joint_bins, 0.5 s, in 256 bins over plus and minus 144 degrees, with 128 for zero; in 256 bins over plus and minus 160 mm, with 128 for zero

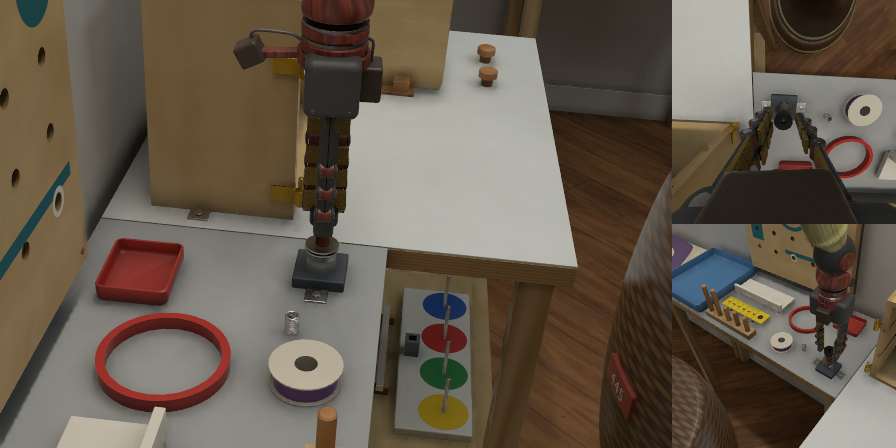R joints 28 15 42 98 0 24 155, 456 -228 91, 0 0 -100, 6 100 0, 38. Torso joints 255. Camera 525 631 629, -8 -83 -55, -100 6 6

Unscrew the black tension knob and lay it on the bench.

128 128 128 128 128 128 138 44 128
